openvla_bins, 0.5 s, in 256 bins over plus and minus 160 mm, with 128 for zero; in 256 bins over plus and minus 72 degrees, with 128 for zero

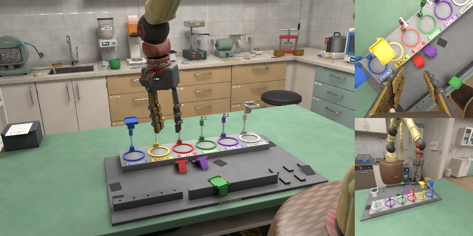R -27 19 895, 12 90 42, 93 5 -38, 47. Base. Camera 483, -3 -94 -34

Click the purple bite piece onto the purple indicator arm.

150 139 132 133 183 145 92 128 128 128
